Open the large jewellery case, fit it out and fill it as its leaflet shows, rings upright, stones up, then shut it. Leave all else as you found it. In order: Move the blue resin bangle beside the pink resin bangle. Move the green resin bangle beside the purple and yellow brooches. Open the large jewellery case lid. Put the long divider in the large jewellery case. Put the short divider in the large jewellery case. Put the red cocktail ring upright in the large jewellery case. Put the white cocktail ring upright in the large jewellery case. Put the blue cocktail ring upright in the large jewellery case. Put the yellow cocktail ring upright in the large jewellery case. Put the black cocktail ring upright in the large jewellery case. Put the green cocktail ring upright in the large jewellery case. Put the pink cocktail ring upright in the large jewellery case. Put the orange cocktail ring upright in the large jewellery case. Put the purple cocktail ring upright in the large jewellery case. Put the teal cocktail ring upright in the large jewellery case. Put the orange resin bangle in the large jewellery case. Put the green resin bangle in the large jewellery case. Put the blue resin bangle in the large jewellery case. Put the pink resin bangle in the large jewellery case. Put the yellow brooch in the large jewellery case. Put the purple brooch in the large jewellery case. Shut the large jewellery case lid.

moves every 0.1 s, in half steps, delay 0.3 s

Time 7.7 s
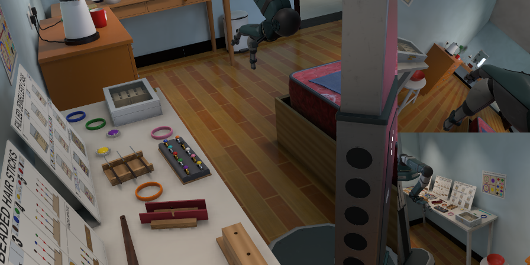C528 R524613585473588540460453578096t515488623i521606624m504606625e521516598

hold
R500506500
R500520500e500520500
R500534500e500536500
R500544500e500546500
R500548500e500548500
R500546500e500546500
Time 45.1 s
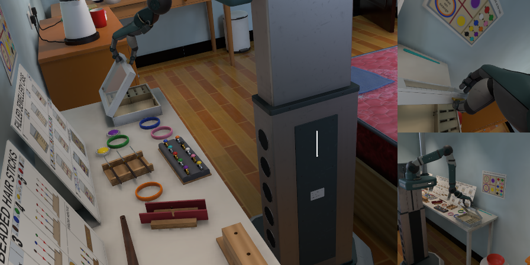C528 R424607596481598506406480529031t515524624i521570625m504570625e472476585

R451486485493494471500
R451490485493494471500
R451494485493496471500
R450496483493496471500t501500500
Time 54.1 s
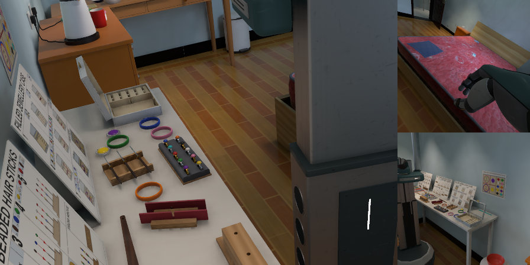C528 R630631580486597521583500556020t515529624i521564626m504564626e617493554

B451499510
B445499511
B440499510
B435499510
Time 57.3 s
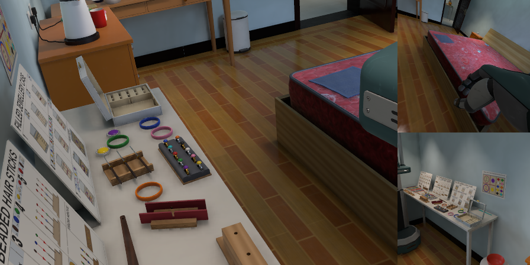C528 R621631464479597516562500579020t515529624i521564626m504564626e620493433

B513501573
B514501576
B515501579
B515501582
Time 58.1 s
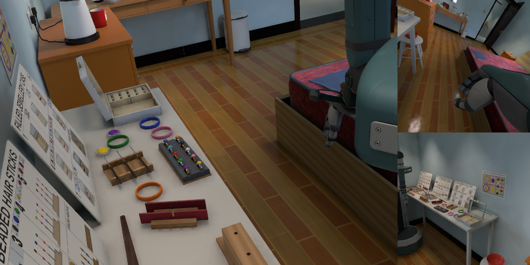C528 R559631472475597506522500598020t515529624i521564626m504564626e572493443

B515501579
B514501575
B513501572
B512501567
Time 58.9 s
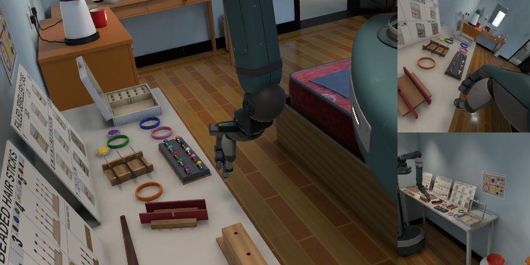C528 R497631450475597494476500597020t515529624i521564626m504564626e521493430

B507501535
B505501527
B503500519
B502500511
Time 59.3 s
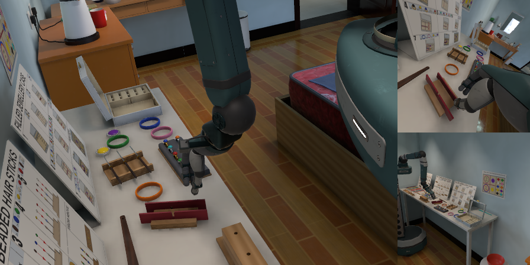C528 R481631438476597490463500593020t515529624i521564626m504564626e507493421

R503498501
hold
R500500500
hold
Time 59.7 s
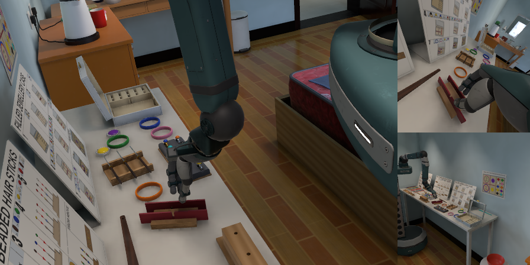C528 R476631433476597489458500591020t515529624i521564626m504564626e501493417

hold
R498516501498502501500
R498534501
R498544501499502503500
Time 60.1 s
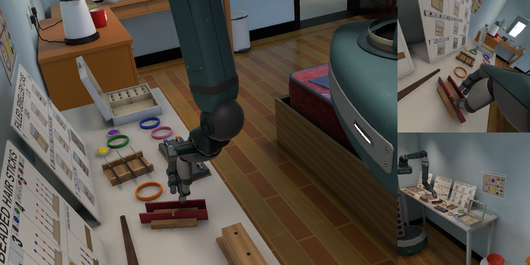C528 R476631434476597489458500591020t515529624i521564626m504564626e501493417

R498548501499504503500
R500542500
R502530499
R502516499
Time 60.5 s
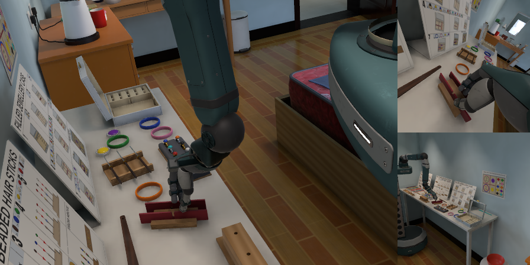C528 R475639434475596488460501591020t515529624i521564626m504564626e500499418

hold
Rm499503501
Rm499504502
Rm499505502
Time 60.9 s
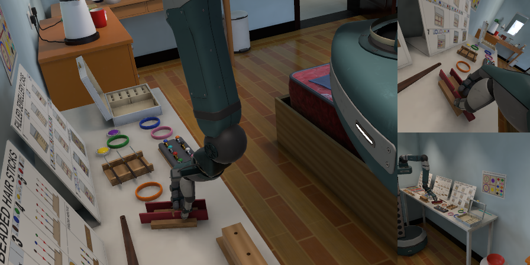C528 R475642434474596490460499592019t515529624i521564626m505561624e500505418

Rt501510501i500493500m499497502
Rt501510500m499488499
hold
R501514491
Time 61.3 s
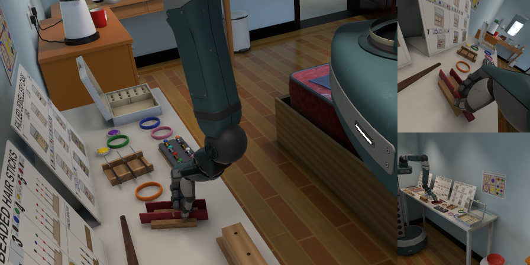C528 R475642435474596490460498592019t515529624i521564626m505562624e500505419

Rt500504499i500497499
Rt499505499i501496499
Rt499507498i501494498m500496499
Rt498508498m500494498
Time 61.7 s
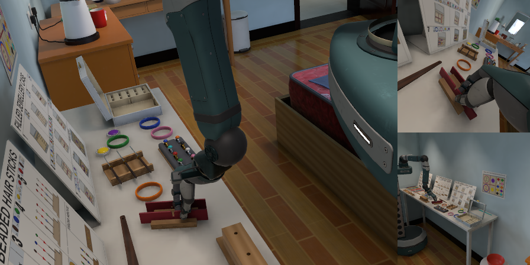C528 R476644434475596489460500592002t516538625i521558626m504550623e500506418

Rt498509498i499493498m501493498
Rt498510497m501492498
hold
Rt497502499i499500500
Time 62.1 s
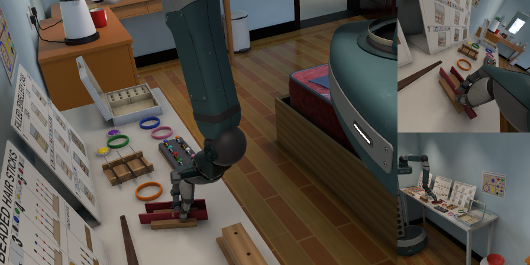C528 R475644434475596488460501592000t516538625i522557625m503548623e500506418

Rt497504498i500501500m501492497
R499498498t497506497i500502500m501491497
R500488496497500499500t497510495
R500476496t497513494i500500499m502491496
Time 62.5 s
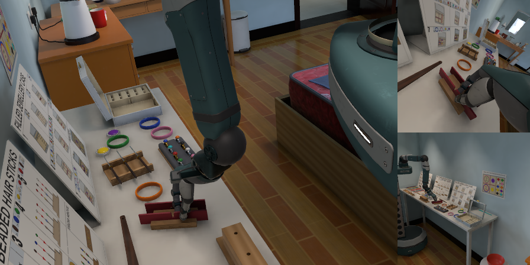C528 R475644434475596488460501592000t516536625i521556626m504547624e500506418

R499462498t498516494i500498499m503491496
R498456501
R498460501
R498470501
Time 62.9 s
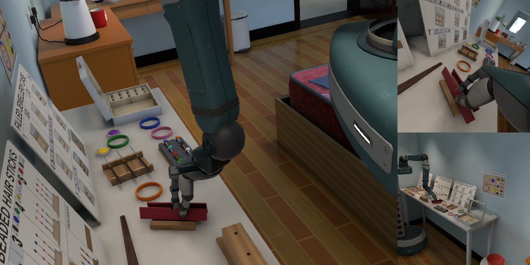C528 R475640433475596487460502592000t516537624i521559625m503545625e500503418

R500486500
hold
hold
R509492479499498498500
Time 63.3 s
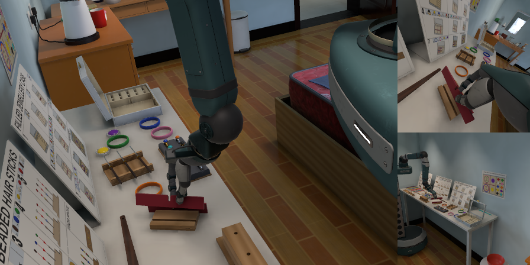C528 R475633433475596487460502592000t516537624i521559625m503545626e501495417

R519482456497496499500
R525472432499492498500
R529468415499488498500
R524468404499484498500
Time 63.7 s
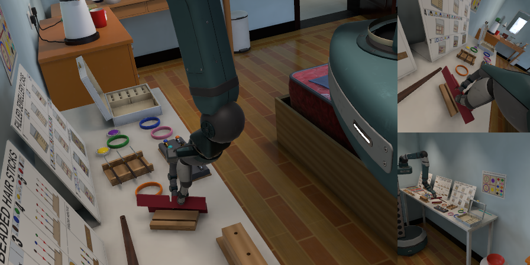C528 R477631430476596486459503591000t516537624i521559625m503545626e501494416

R520472398497480499500
R512476394497478499500
R507480392498474501500
R500482392500470500500
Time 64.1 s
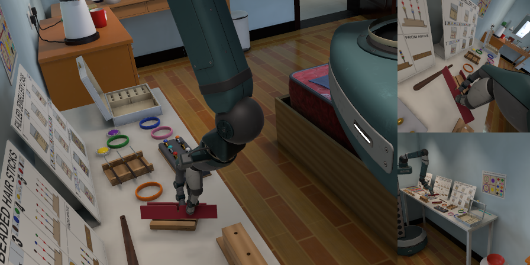C528 R483625412479596484450504587000t516537624i521559625m503545626e497488411

R498484391500468500500
R496486392498466501500
R491488392498464501500
R489488392499462503500
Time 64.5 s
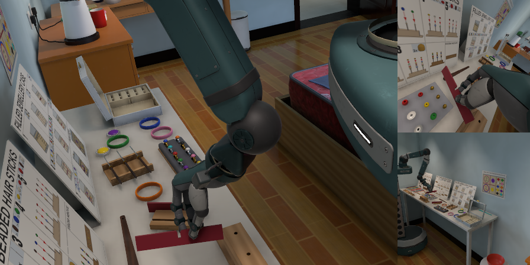C528 R484620389483596480434504575000t516537624i521559625m503545626e488487398

R489490397499462503500
R487490397499462503500
R487490397498464501500
R488492399498464501500
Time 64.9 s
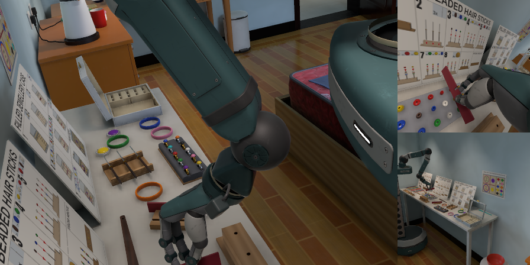C528 R483618366488596476416503554000t516537624i521559625m503545626e480487377

R488492404499466503500
R491494422499474503500
R494496447498482501500
R497498471
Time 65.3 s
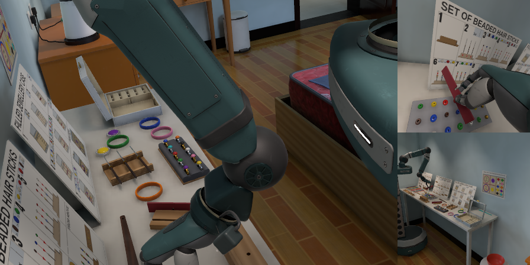C528 R481616345494596473405503530000t516537624i521559625m503545626e478484355

hold
hold
hold
B499500498
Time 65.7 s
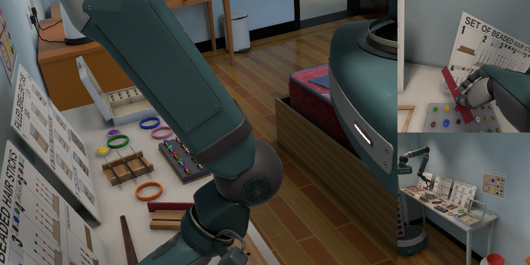C528 R479615336497596472402502519000t516537624i521559625m503545626e480482343

B497500492
B495500484
B492500474
B488500466
R501500502 B485501457
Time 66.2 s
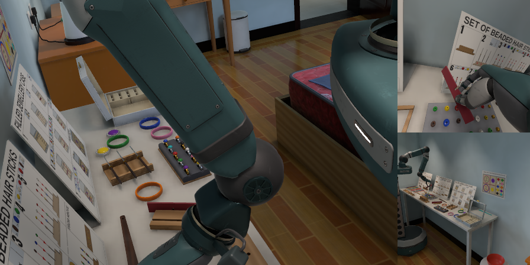C528 R480615337496596472402502520000t516537624i521559625m503545626e481482344

B483501450
R501498502 B481501444
B479501439
B477501433
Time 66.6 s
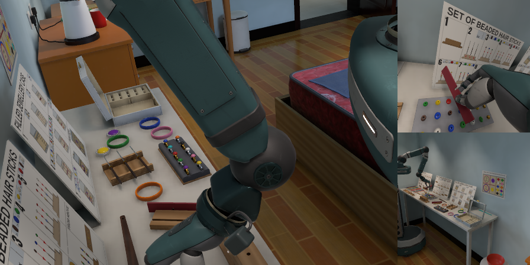C528 R484615347493596473405502531000t516537624i521559625m503545626e484482353

B476502428
B474502423
R501500502 B473502422
B472502421
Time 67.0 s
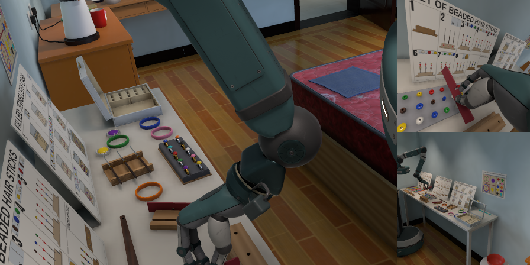C528 R493615364488596475413502549000t516537624i521559625m503545626e494482368

B472502418
B472502418
B473502419
B473502420
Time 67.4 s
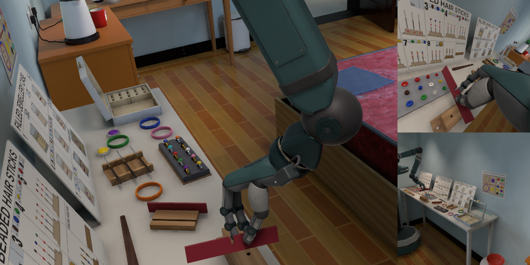C528 R509615381482596478427502568000t516537624i521559625m503545626e511482385

B474502424
B475502427
R500500500 B477502432
B478502438
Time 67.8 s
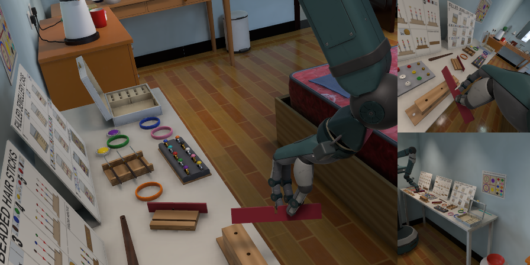C528 R529615395477596483446502584000t516537624i521559625m503545626e532482398

B480502444
B483501451
R500500500 B486501458
B488501465
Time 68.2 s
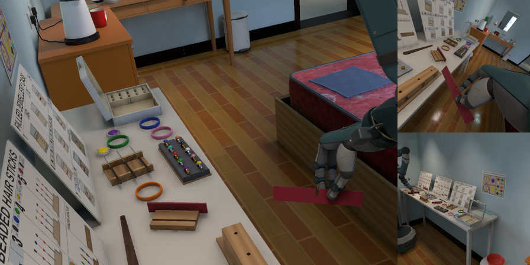C528 R547615402474596488464502593000t516537624i521559625m503545626e552482405

B491501472
R500500500 B494501481
B497501490
R498500501 B500501497
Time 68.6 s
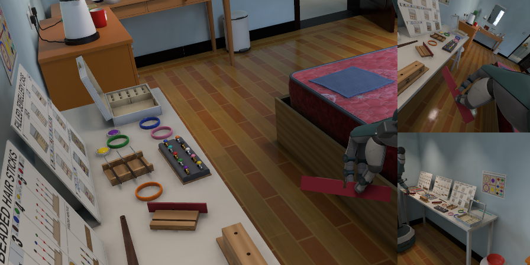C528 R559615404473596491476502597000t516537624i521559625m503545626e565482407

B506501498
B514501496
B522501493
B528500489
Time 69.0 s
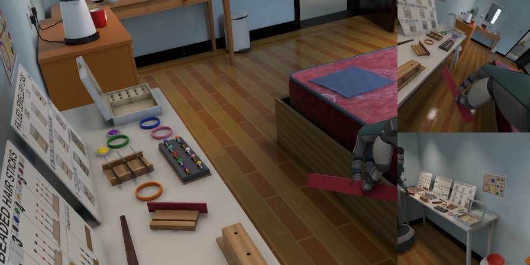C528 R561615405473596492478502598000t516537624i521559625m503545626e568482407

B534500485
B540500485
B547500485
B552499483
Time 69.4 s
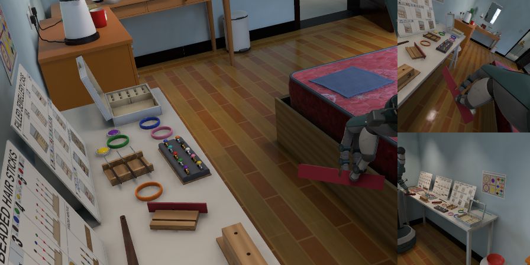C528 R558615415473596492479502598000t516537624i521559625m503545626e565482415

B557499481
B561499482
B565498482
B568498481
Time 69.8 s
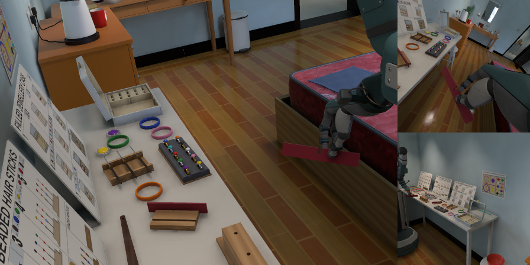C528 R553615436473596493483502598000t516537624i521559625m503545626e561482435

B570498482
B571498483
B572498482
B572498483
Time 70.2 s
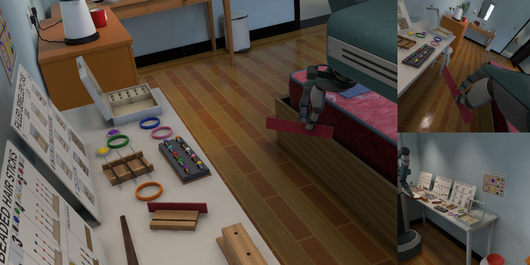C528 R548615466472596494487502599000t516537624i521559625m503545626e556482464

B572498484
B571498485
B569498486
B566498487
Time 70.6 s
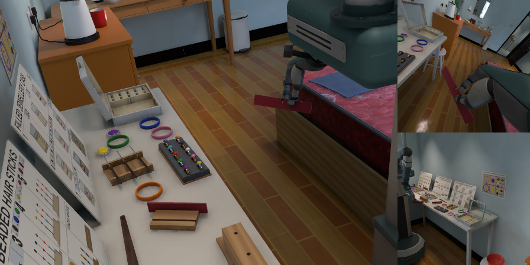C528 R545615499472596496493502600000t516537624i521559625m503545626e552482496

B562499488
B558499489
B553499489
B548499490
